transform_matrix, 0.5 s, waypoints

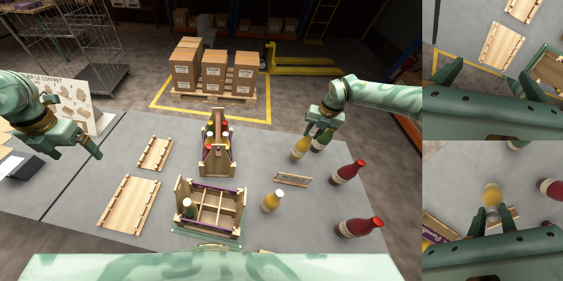R 534 -408 194, -1 0 -100, -45 -89 1, 27. L 358 381 310, 0 0 -100, 0 -100 0, 110. Base. Head 0 52. Camera 107 -1 693, 62 0 -78, 0 -100 0
right matrix: 0.892 -0.453 -0.007 0.534 -0.453 -0.892 -0.004 -0.408 -0.005 0.007 -1.000 0.194; gripper: 0.027
left matrix: 1.000 -0.002 -0.001 0.358 -0.002 -1.000 0.001 0.381 -0.001 -0.001 -1.000 0.310; gripper: 0.110
base: 0.000 0.000 0.000
head: 0.000 0.900

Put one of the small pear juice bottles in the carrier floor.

right matrix: 0.896 -0.443 -0.001 0.502 -0.443 -0.896 -0.003 -0.343 0.001 0.004 -1.000 0.278; gripper: 0.000
left matrix: 1.000 -0.001 0.004 0.358 -0.001 -1.000 0.000 0.381 0.004 0.000 -1.000 0.309
base: 0.000 0.000 0.001
head: -0.003 0.908
